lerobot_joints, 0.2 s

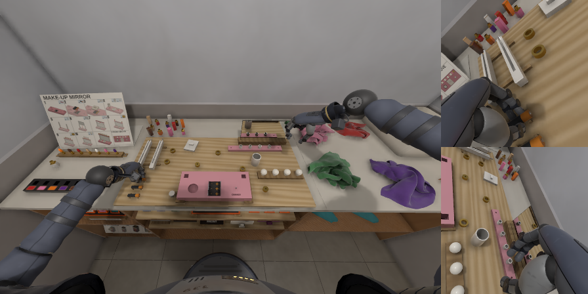R joints 85 67 -87 94 105 -55 -28, 560 -306 1033, 0 0 -100, 64 77 0, 31, tips 16 23 125, 24 69 126, 6 70 125, -10 40 66, -21 39 60. L joints -2 48 -6 105 37 -57 17, 489 385 831, 0 1 -100, -100 2 0, 9, tips 15 -34 124, 24 -59 126, 7 -58 125, -10 -40 62, -21 -39 56. Torso joints 745. Base. Head 0 48. Camera 129 0 1455, 67 0 -74, 0 -100 0
{"right_j1.pos": 85.3, "right_j2.pos": 66.6, "right_j3.pos": -86.9, "right_j4.pos": 93.8, "right_j5.pos": 104.5, "right_j6.pos": -55.1, "right_j7.pos": -28.2, "right_grip.pos": 32, "right_thumb_x.pos": 15.6, "right_thumb_y.pos": 23.5, "right_thumb_z.pos": 124.7, "right_index_x.pos": 24.1, "right_index_y.pos": 69.4, "right_index_z.pos": 125.8, "right_middle_x.pos": 6.4, "right_middle_y.pos": 69.5, "right_middle_z.pos": 125.2, "right_ring_x.pos": -9.6, "right_ring_y.pos": 40.3, "right_ring_z.pos": 65.6, "right_little_x.pos": -21.3, "right_little_y.pos": 38.9, "right_little_z.pos": 59.6, "left_j1.pos": -2.3, "left_j2.pos": 47.9, "left_j3.pos": -6.3, "left_j4.pos": 105.0, "left_j5.pos": 36.6, "left_j6.pos": -57.4, "left_j7.pos": 17.2, "left_grip.pos": 10, "left_thumb_x.pos": 15.3, "left_thumb_y.pos": -34.1, "left_thumb_z.pos": 123.8, "left_index_x.pos": 24.1, "left_index_y.pos": -58.6, "left_index_z.pos": 125.5, "left_middle_x.pos": 6.7, "left_middle_y.pos": -58.4, "left_middle_z.pos": 124.7, "left_ring_x.pos": -9.5, "left_ring_y.pos": -40.2, "left_ring_z.pos": 62.4, "left_little_x.pos": -20.7, "left_little_y.pos": -38.9, "left_little_z.pos": 56.5, "t1.pos": 745.2, "forward.pos": 0.0, "left.pos": 0.0, "turn_left.pos": 0.0, "pan.pos": 0.1, "tilt.pos": 48.0}

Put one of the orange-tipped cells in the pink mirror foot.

{"right_j1.pos": 85.3, "right_j2.pos": 66.6, "right_j3.pos": -86.9, "right_j4.pos": 93.9, "right_j5.pos": 104.6, "right_j6.pos": -55.1, "right_j7.pos": -28.3, "right_grip.pos": 32, "right_thumb_x.pos": 15.5, "right_thumb_y.pos": 22.7, "right_thumb_z.pos": 124.7, "right_index_x.pos": 24.1, "right_index_y.pos": 69.3, "right_index_z.pos": 125.9, "right_middle_x.pos": 6.4, "right_middle_y.pos": 69.6, "right_middle_z.pos": 125.2, "right_ring_x.pos": -9.6, "right_ring_y.pos": 40.3, "right_ring_z.pos": 65.0, "right_little_x.pos": -21.0, "right_little_y.pos": 39.4, "right_little_z.pos": 59.1, "left_j1.pos": -1.7, "left_j2.pos": 48.0, "left_j3.pos": -6.3, "left_j4.pos": 109.2, "left_j5.pos": 35.5, "left_j6.pos": -61.3, "left_j7.pos": 19.8, "left_grip.pos": 0, "left_thumb_x.pos": 16.1, "left_thumb_y.pos": -46.1, "left_thumb_z.pos": 119.9, "left_index_x.pos": 22.1, "left_index_y.pos": -50.5, "left_index_z.pos": 122.5, "left_middle_x.pos": 6.1, "left_middle_y.pos": -52.8, "left_middle_z.pos": 122.4, "left_ring_x.pos": -9.5, "left_ring_y.pos": -40.2, "left_ring_z.pos": 60.0, "left_little_x.pos": -19.8, "left_little_y.pos": -38.9, "left_little_z.pos": 54.5, "t1.pos": 745.2, "forward.pos": 0.0, "left.pos": 0.0, "turn_left.pos": 0.0, "pan.pos": 0.1, "tilt.pos": 48.0}
